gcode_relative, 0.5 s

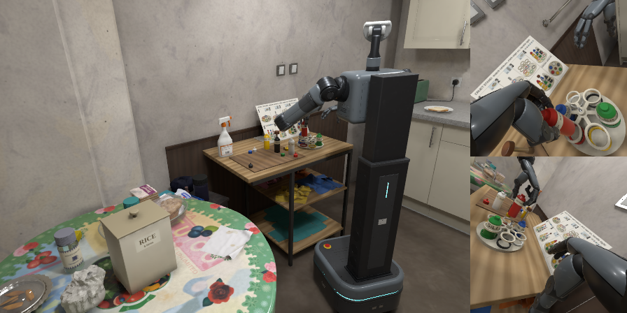R 707 -161 134, 7 28 -96, 26 92 29, 96, tips 17 -13 122, 29 106 123, 6 107 125, -18 107 121. L 561 117 172, 2 0 -100, -100 9 -2, 32, tips 16 -19 124, 25 -68 124, 6 -67 125, -14 -42 56. Base. Camera -1325 985 762, 91 -18 -37, -21 -98 -5

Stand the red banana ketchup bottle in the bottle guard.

T1 G91 G1 X0.0 Y0.0 Z0.0 A0.0 B0.0 C0.0 S95.5
T2 G91 G1 X0.8 Y-0.4 Z-14.9 A-0.3 B0.0 C0.0 S17.1
